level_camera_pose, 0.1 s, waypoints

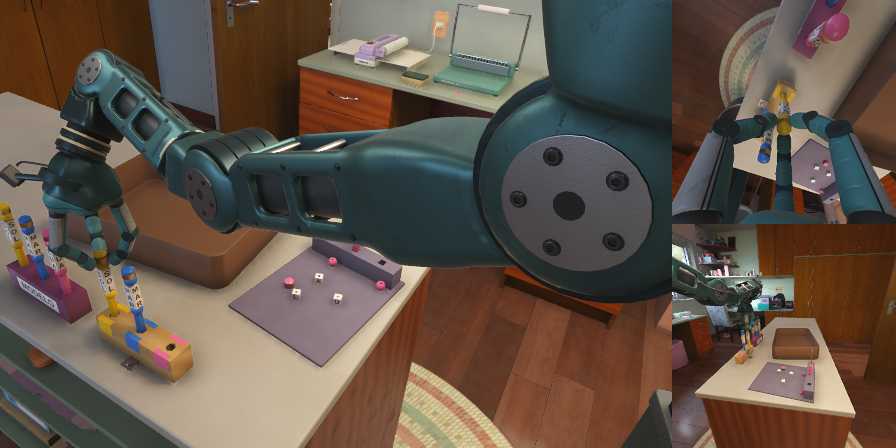R -309 448 554, 0 100 0, 54 0 84, 19, tips 0 -18 152, 15 9 152, -16 9 152. Base. Camera 614, 3 56 83, 100 -6 0
R423612388500600500554500584019t500500500i500500500m500500500 B500500500

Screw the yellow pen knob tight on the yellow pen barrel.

R423612388500600500540500592013t500504500i498499500m504498500
